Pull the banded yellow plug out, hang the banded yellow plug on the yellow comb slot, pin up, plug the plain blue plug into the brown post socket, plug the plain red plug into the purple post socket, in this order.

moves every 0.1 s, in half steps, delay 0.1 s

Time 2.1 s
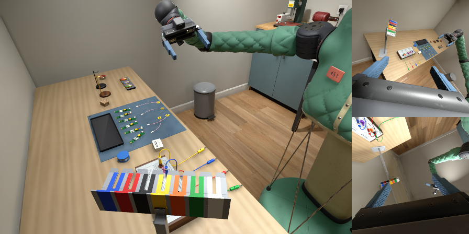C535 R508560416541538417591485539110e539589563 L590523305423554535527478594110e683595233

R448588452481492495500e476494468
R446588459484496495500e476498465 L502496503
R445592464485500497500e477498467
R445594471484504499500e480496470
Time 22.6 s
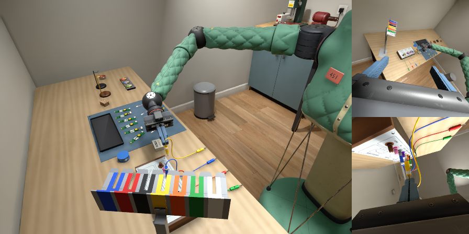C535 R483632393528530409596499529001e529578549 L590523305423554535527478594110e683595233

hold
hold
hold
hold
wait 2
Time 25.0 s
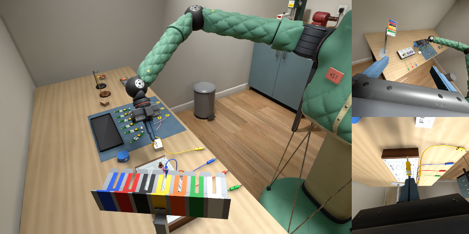C535 R470635405528579445579514560001e523547532 L590523304423554535527478594110e683595233

R475520514527484522500
R474522512525484523500e483482442
R474524512525484523500e482502451
R476524511524484522500e483516458
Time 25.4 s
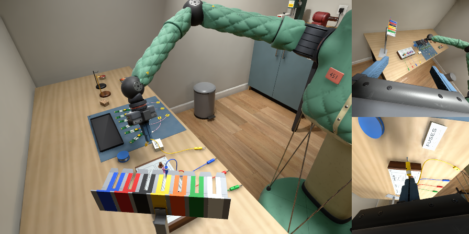C535 R464641407518593467567513573001e521542523 L590523304423554535527478594110e683595233

R476526511524486522500e482516453
R476526508526486521500e484506447
R476524508527484522500e484508447
R480526507523486520500e483522455
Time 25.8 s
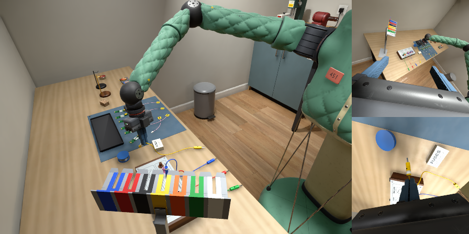C535 R458646409507598484558509581001e519542515 L590523305423554535527478594110e683595233

R486530505520488520500e486520458
R497536502518488517500e486524458
R506540498515490513500e486534465
R512542496513492510500e487536470
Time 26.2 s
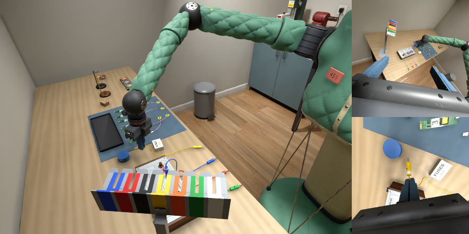C535 R456654409495600499549503587001e517546510 L590523304423554535527478594110e683595233

R515540496510494510500e488524464 L502496503
R515534496506496505500
R513528497
R510522497e493530488
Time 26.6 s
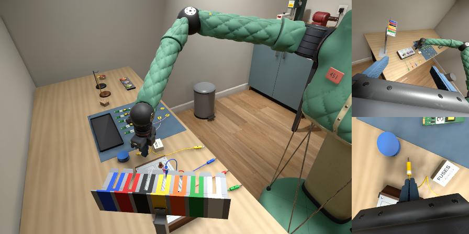C535 R458662408490599505546500589001e515549506 L590523304423554535527478594110e683595233

R509518498e493534490
R507512500e494536495
R506506501498500501535e494534495
Re495524494
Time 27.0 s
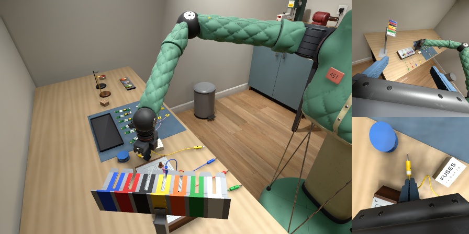C535 R460666407490599505546500589001e515554507 L590523305423554535527478594110e683595233

hold
R501496502500500500500
hold
hold
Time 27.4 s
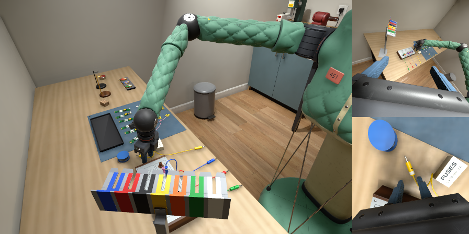C535 R460666407489599505546500589036e515554508 L590523304423554535527478594110e683595233

hold
hold
hold
hold
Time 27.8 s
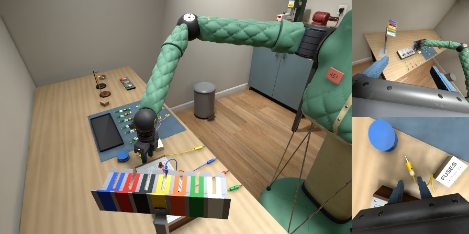C535 R460666407489599505546500589036e515554508 L590523304423554535527478594110e683595233

hold
hold
hold
hold
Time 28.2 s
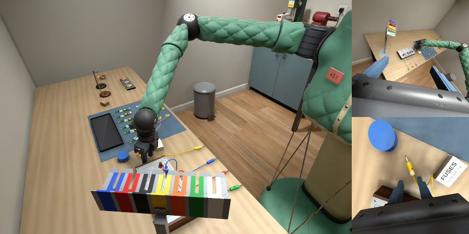C535 R460666407489599505546500589036e515554508 L590523304423554535527478594110e683595233

hold
hold
hold
hold
hold
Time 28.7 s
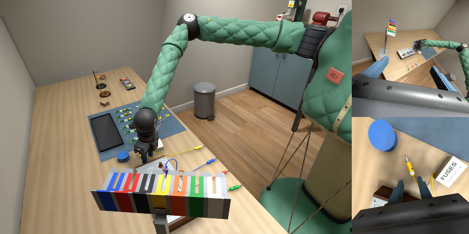C535 R460666407489599505546500589036e515554508 L590523304423554535527478594110e683595233

hold
hold
hold
hold
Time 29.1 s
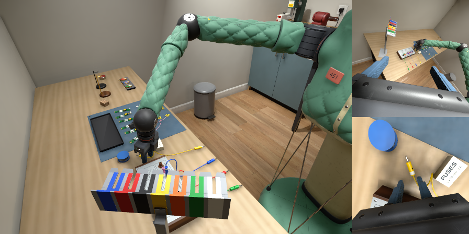C535 R460666407489599505546500589036e515554508 L590523304423554535527478594110e683595233

R498498504
R496498505500498500500
R493498510500494500500
R487500515500492500500
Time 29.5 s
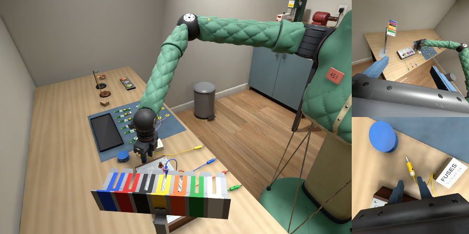C535 R459666408489599505544500590036e515555508 L590523304423554535527478594110e683595233

R482500519500490500500
R480500520500488500500
R482500519501488502500
R485500517501492502500
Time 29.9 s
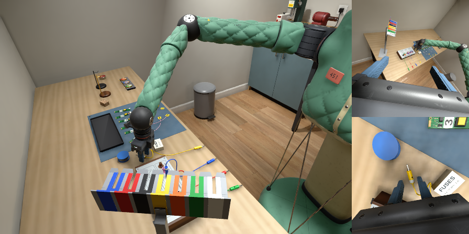C535 R455667412489599505537500593036e515556510 L590523305423554535527478594110e683595233

R490498510500494500500
R495496506
hold
R501498504
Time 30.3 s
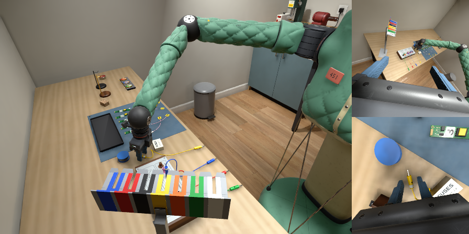C535 R453667413489599504534500594036e515557511 L590523304423554535527478594110e683595233

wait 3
R501498502
R500500503
R498502504
R498504504498500501500
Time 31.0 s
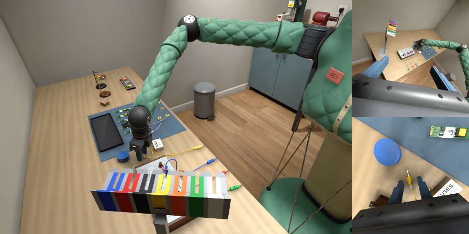C535 R453668413489599504534500594036e515557511 L590523304423554535527478594110e683595233

R500504503
R500502503
R500502503500500500464
hold
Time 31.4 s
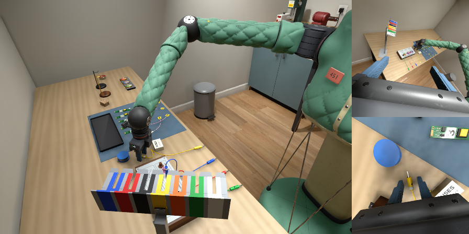C535 R452668413488599504534500594036e515558511 L591523304423554535527478594110e683595233

hold
hold
hold
hold
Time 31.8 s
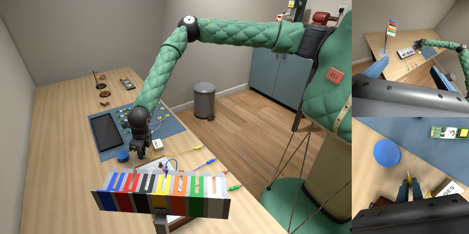C535 R452668413489599504534500594011e515558511 L590523304423554535527478594110e683595233

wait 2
R500498503
R500492503
R501480504
R505464504
R511450504499504498500
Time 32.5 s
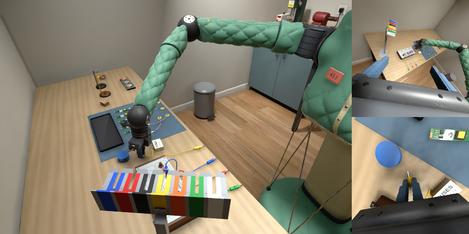C535 R452665414488599504534500594011e515556512 L590523304423554535527478594110e683595233

R519440505498508494500
R532434508496514491500e507474512
R544430512493518488500
R549430515492524483500
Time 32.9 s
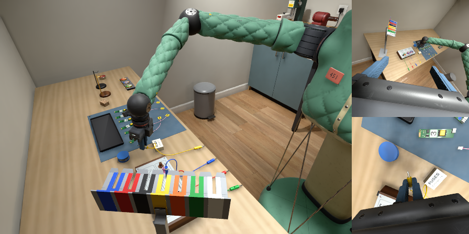C535 R459651415494600502543501590011e518549519 L590523304423554535527478594110e683595233

R553428517491528479500
R556428517491532479500
R557428515491532479500e516482533
R559428515494532479500e516480531
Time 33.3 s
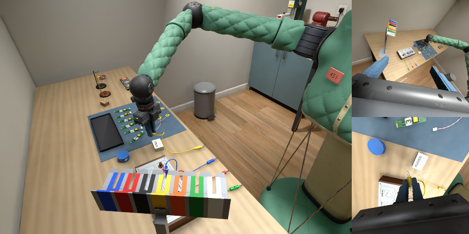C535 R470636418508600495562499578011e522544529 L590523305423554535527478594110e683595233

R557426515494532479500e516482531
R558428513494532479500
R557426515495532481500
R559426515495532481500
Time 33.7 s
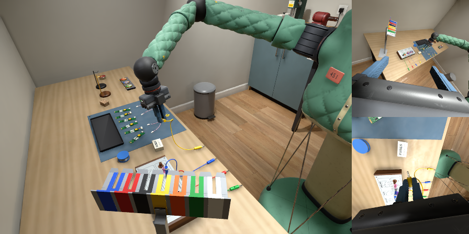C535 R483621421520597488579491561011e528539538 L590523304423554535527478594110e683595233

R558426513495532481500e522482531
R558426513495532481500e523484533
R557422509495532481500e523482530
R548420503497532480500e519480521
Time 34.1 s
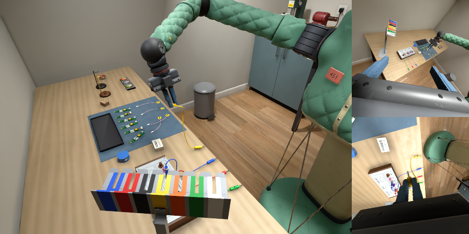C535 R495605423529593478589482541011e534535548 L590523305423554535527478594110e683595233

R539416498498534481500e514480512
R525414493498534481500e511478504
R517408487498532481500e508474497
R511406481498532481500e503472488
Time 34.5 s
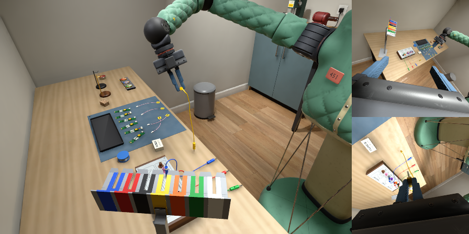C535 R501587421535589469593470519011e538529551 L590523305423554535527478594110e683595233

R507402477501532482500e501470482
R507406472501532482500e499468476
R506408468501532482500e499464473
R506406465502532483500e498464468
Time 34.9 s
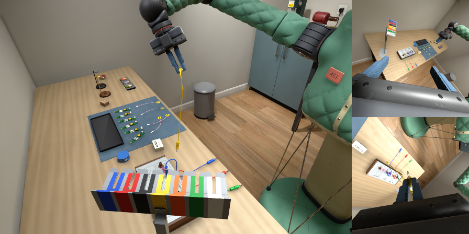C535 R502566414538584461590457495011e540521548 L590523304423554535527478594110e683595233

R505410461504532482500e499460463
R506426458504532482500
R505444454504532482500
R505468454504532482500
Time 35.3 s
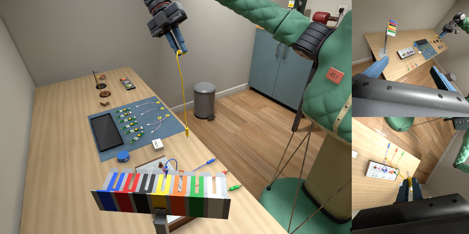C535 R503550404539580454579445473011e541512542 L590523304423554535527478594110e683595233

R503486455503532480500
R502492456501532482500e490486465
R502494453504532482500
R503494452504532482500
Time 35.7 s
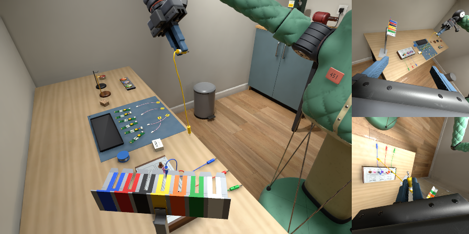C535 R503548394539576447562436454011e540508536 L590523305423554535527478594110e683595233

R503494452503530480500
R502494453504530479500
R502494453503530478500
R502494453501530479500e491486459
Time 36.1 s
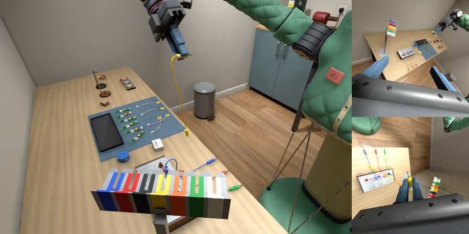C535 R503548382538571441539430440011e539505529 L590523304423554535527478594110e683595233

R501494452501530479500
R501492452501530479500
R501492452500530477500
R499492453497528477500
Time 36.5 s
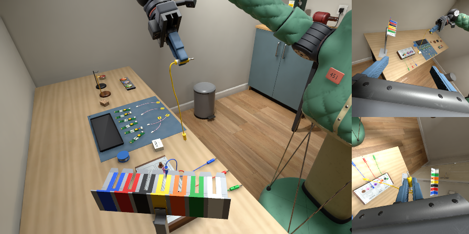C535 R503547371535566434512426433011e539502522 L590523304423554535527478594110e683595233

R496492452497528477500
R496492452496528475500
R501492452496528475500e488496459
R499492453496528475500
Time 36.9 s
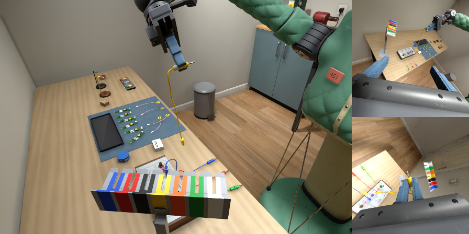C535 R502546360532558425484426435011e537500516 L590523304423554535527478594110e683595233

R499490453496526475500
R496492452495526474500
R495492454492526473500
R495492454492524473500
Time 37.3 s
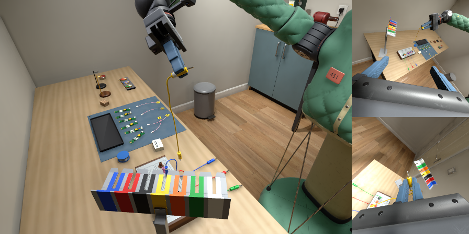C535 R501545349527550418458429443011e536500510 L590523304423554535527478594110e683595233

R495492454491524472500
R495496454491524472500
R494504456489522473500
R494516456489522473500
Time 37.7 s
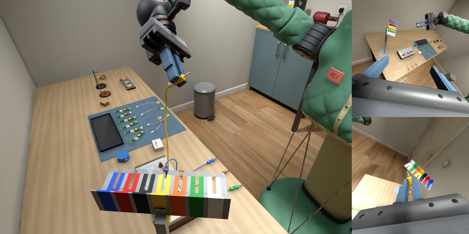C535 R499545338522539411435438457011e532503505 L590523304423554535527478594110e683594233

R493532455488522471500
R493542455487520470500
R493548458485520471500
R494548459485520471500
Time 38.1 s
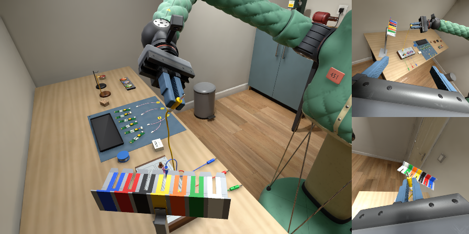C535 R497554327515527405417451473011e524517501 L590523304423554535527478594110e683594233

R494542462485518471500
R493526465484518472500
R494512469481516472500
R495502474481516472500
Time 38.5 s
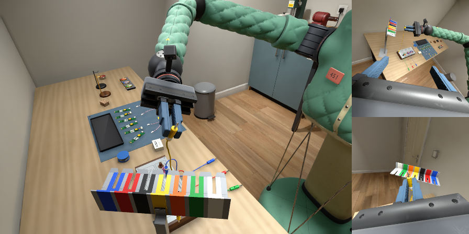C535 R495561319506513401406468490011e517537497 L590523304423554535527478594110e683594233

R495496476478514471500
R495494481477514473500
R495494486478512474500
R497494492479510476500
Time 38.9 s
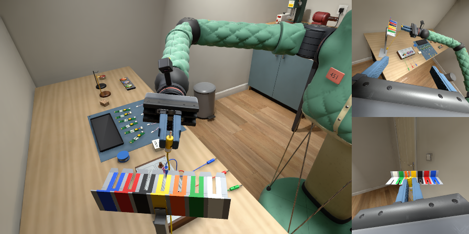C535 R494561314497498400401488503011e512563495 L590523304423554535527478594110e683594233

R498494494481508482500
R499494498486506488500
R500496500491504492500
R502496503495502496500
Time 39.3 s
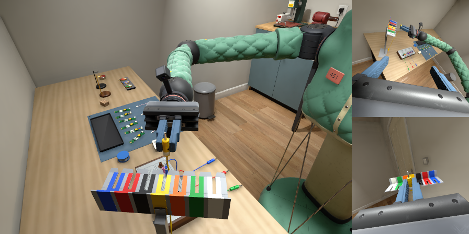C535 R493560313492489401400500508011e512582492 L590523304423554535527478594110e683594233

hold
R502496503
hold
hold
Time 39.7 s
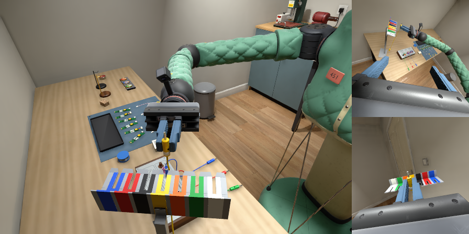C535 R493560313492488401400500509011e512584492 L590523304423554535527478594110e683594233

hold
hold
hold
hold
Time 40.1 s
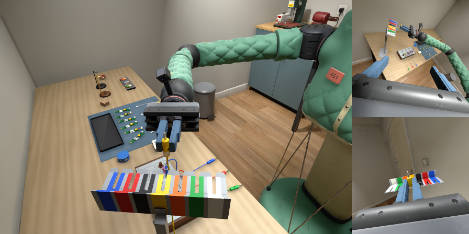C535 R493560313492488401400500509011e512584492 L590523304423554535527478594110e683594233

hold
hold
hold
hold
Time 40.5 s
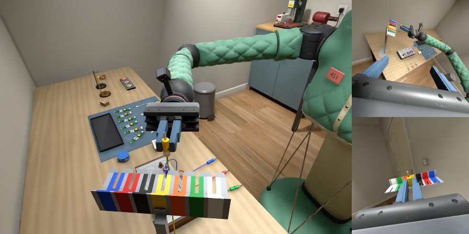C535 R493560313492488401400500508011e512584492 L590523304423554535527478594110e683594233

hold
hold
hold
hold
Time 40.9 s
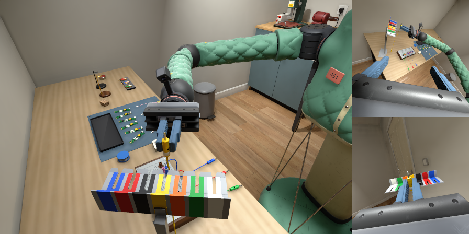C535 R493560313492488401400500508011e512584492 L590523304423554535527478594110e683594233

hold
hold
hold
hold
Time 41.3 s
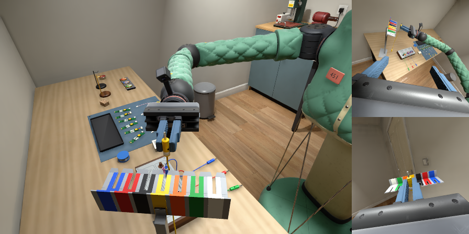C535 R493560313492488401400500508011e512584492 L590523304423554535527478594110e683594233

hold
hold
hold
hold
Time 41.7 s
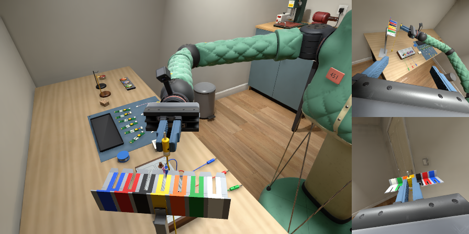C535 R493560313492488401400500508011e512584492 L590523304423554535527478594110e683594233

hold
hold
hold
hold
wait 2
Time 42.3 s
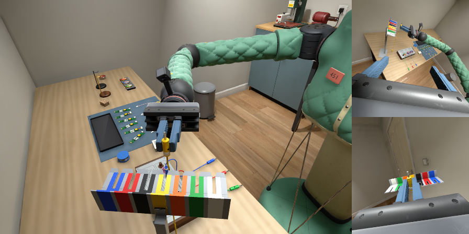C535 R493560313492488401400500508011e512584492 L590523304423554535527478594110e683594233

R502498499
R504498495
R505500486500502500500
R503502478500504500500
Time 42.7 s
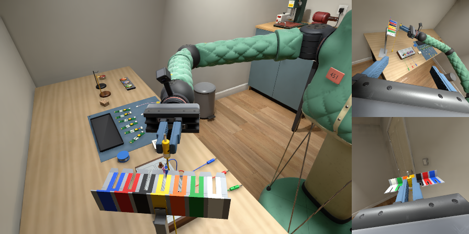C535 R493561311491488401400500509011e512584490 L590523304423554535527478594110e683594233

R501502472
R498500471
R499498473
R499498476
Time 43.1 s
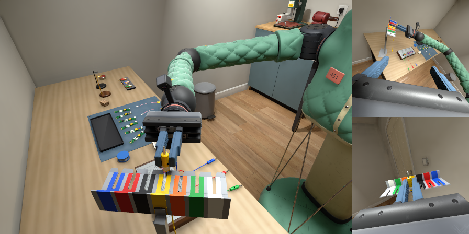C535 R493562304490488401401500510011e512586483 L590523304423554535527478594110e683594233

R499502483
R501504489
R500504497
R501502502
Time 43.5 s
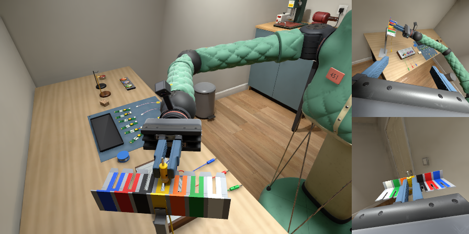C535 R492563301490488401401500510011e512587480 L590523304423554535527478594110e683594233

hold
hold
hold
hold
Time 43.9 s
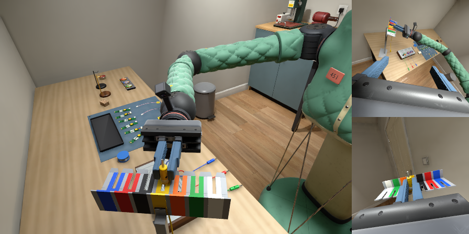C535 R492563301490488401401500510011e512587480 L590523304423554535527478594110e683594233

hold
hold
hold
hold
